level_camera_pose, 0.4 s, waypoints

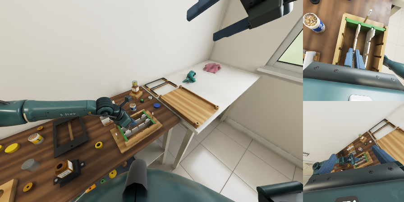R 136 23 306, -57 52 64, 82 40 41, 110. L -99 457 346, 41 86 30, 60 -1 -80, 7. Base. Camera 502, 0 66 76, 100 0 0
R534506326443552564582540541110 L475614337541586530560499420007 B500500500

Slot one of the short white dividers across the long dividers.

L475613336541586530560499420019
